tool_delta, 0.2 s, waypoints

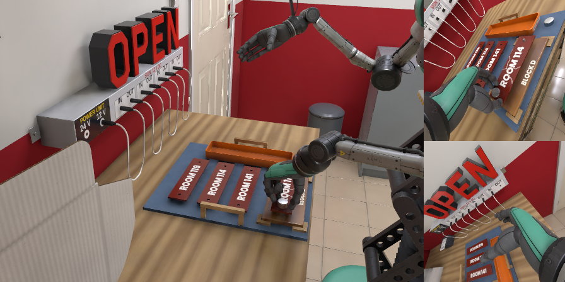R 143 316 1267, -51 39 -77, -71 31 63, 96, tips 15 -12 123, 21 106 124, 4 106 125, -13 107 122, -28 104 102. L 188 570 809, 0 100 -2, 64 -1 -77, 34, tips 15 -22 124, 24 -71 125, 6 -71 125, -10 -41 64, -21 -39 58. Base. Camera 633, 1 45 89, 100 -2 0

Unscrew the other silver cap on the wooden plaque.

R500500500 L497500499501500546499t500500500i500500500m500501500r500500501l500500502 B500500500
